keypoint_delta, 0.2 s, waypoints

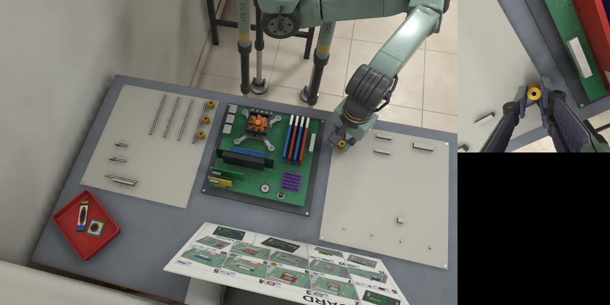R 234 864 427, 0 100 0, -72 0 70, 17. Base. Camera 1681, -6 90 43, 100 7 0

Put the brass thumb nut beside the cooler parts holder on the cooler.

R500495500488501512512501488 B500500500
